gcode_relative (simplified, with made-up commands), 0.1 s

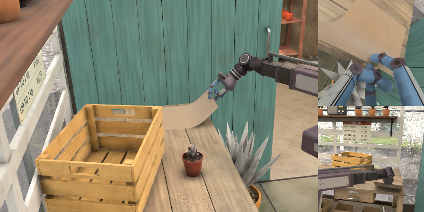R 700 196 90, 32 65 -69, 90 -44 0, 12, tips 0 27 100, 8 2 145, -6 2 144. Camera -646 1299 844, 78 -46 -41, -53 -84 -6

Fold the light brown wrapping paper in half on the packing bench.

G91 G1 X-0.1 Y0.0 Z9.9 A0.0 B0.0 C0.0 S0.0
